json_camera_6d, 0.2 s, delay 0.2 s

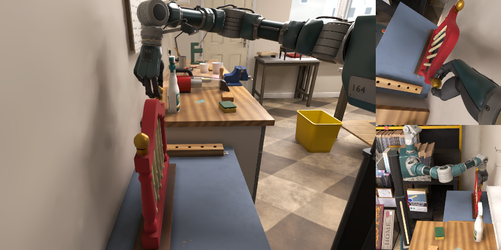R -96 -115 721, 7 60 80, -24 78 -57, 27, tips 15 26 125, 24 67 126, 6 68 125, -10 43 55, -22 42 51. Base. Camera 1295, -1 -91 -41
{"arm": {"position": [-0.096, -0.115, 0.721], "rotation": [0.968, 0.151, -0.200, -0.240, 0.784, -0.572], "gripper": 0.027, "thumb": [0.015, 0.026, 0.125], "index": [0.024, 0.067, 0.126], "middle": [0.006, 0.068, 0.125], "ring": [-0.010, 0.043, 0.055], "little": [-0.022, 0.042, 0.051]}, "base": [0.000, 0.000, 0.000]}

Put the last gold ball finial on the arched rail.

{"arm": {"position": [-0.094, -0.110, 0.723], "rotation": [0.988, 0.109, -0.111, -0.154, 0.792, -0.591], "gripper": 0.012, "thumb": [0.016, 0.037, 0.122], "index": [0.023, 0.060, 0.124], "middle": [0.006, 0.063, 0.124], "ring": [-0.010, 0.042, 0.056], "little": [-0.022, 0.042, 0.051]}, "base": [0.000, 0.000, 0.000]}
